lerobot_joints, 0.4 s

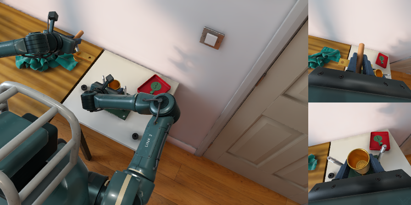R joints 94 6 -114 100 -140 84 115, 527 4 150, 77 -12 -63, -14 -99 1, 54. L joints 97 49 -78 115 -122 77 60, 551 163 362, 77 -11 -63, -14 -99 1, 17. Torso joints 412. Base. Camera -45 -272 1138, 49 8 -87, 30 -95 9
{"right_j1.pos": 94.3, "right_j2.pos": 6.4, "right_j3.pos": -114.1, "right_j4.pos": 100.1, "right_j5.pos": -140.0, "right_j6.pos": 83.7, "right_j7.pos": 114.8, "right_grip.pos": 49, "left_j1.pos": 97.0, "left_j2.pos": 48.7, "left_j3.pos": -77.7, "left_j4.pos": 115.3, "left_j5.pos": -121.7, "left_j6.pos": 77.0, "left_j7.pos": 60.4, "left_grip.pos": 15, "t1.pos": 412.4, "forward.pos": 0.0, "left.pos": 0.0, "turn_left.pos": 0.0}

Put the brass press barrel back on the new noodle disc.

{"right_j1.pos": 94.2, "right_j2.pos": 6.4, "right_j3.pos": -114.1, "right_j4.pos": 100.1, "right_j5.pos": -140.1, "right_j6.pos": 83.6, "right_j7.pos": 114.8, "right_grip.pos": 63, "left_j1.pos": 97.0, "left_j2.pos": 48.8, "left_j3.pos": -77.6, "left_j4.pos": 115.5, "left_j5.pos": -121.7, "left_j6.pos": 77.1, "left_j7.pos": 60.5, "left_grip.pos": 1, "t1.pos": 412.6, "forward.pos": -0.1, "left.pos": -0.2, "turn_left.pos": 0.0}
